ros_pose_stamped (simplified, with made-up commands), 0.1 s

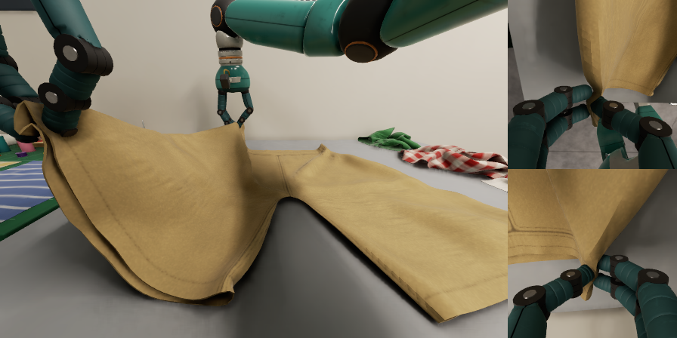R 682 -130 852, 13 -8 -99, 38 93 -2, 0, tips 0 -6 143, 12 7 145, -12 7 145. L 352 78 909, 0 0 -100, -31 -95 0, 0, tips 0 5 142, 12 -9 145, -12 -9 145. Base. Head -17 23. Camera 181 -27 923, 88 -27 -39, -30 -96 0
right_pose: {position: {x: 0.6823, y: -0.1300, z: 0.8519}, orientation: {x: 0.190, y: 0.979, z: -0.026, w: 0.069}}
right_gripper: {position: 0.0000}
right_thumb: {thumb_x: 0.0000, thumb_y: -0.0058, thumb_z: 0.1426}
right_index: {index_x: 0.0115, index_y: 0.0069, index_z: 0.1454}
right_middle: {middle_x: -0.0115, middle_y: 0.0073, middle_z: 0.1452}
left_pose: {position: {x: 0.3518, y: 0.0782, z: 0.9089}, orientation: {x: 0.988, y: -0.156, z: -0.002, w: 0.002}}
left_gripper: {position: 0.0000}
left_thumb: {thumb_x: 0.0000, thumb_y: 0.0054, thumb_z: 0.1419}
left_index: {index_x: 0.0115, index_y: -0.0085, index_z: 0.1449}
left_middle: {middle_x: -0.0115, middle_y: -0.0091, middle_z: 0.1452}
base: {forward: 0.0000, left: 0.0000, turn_left: 0.000}
head: {pan: -0.301, tilt: 0.400}

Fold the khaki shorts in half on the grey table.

right_pose: {position: {x: 0.6804, y: -0.1406, z: 0.8594}, orientation: {x: 0.199, y: 0.976, z: -0.020, w: 0.089}}
right_thumb: {thumb_x: 0.0000, thumb_y: 0.0003, thumb_z: 0.1396}
right_index: {index_x: 0.0115, index_y: 0.0009, index_z: 0.1430}
right_middle: {middle_x: -0.0115, middle_y: 0.0014, middle_z: 0.1430}
left_pose: {position: {x: 0.3473, y: 0.0575, z: 0.9228}, orientation: {x: 0.985, y: -0.173, z: -0.002, w: 0.001}}
left_thumb: {thumb_x: 0.0000, thumb_y: -0.0134, thumb_z: 0.1310}
left_index: {index_x: 0.0115, index_y: 0.0083, index_z: 0.1367}
left_middle: {middle_x: -0.0115, middle_y: 0.0076, middle_z: 0.1368}
base: {forward: 0.0000, left: 0.0001, turn_left: 0.000}
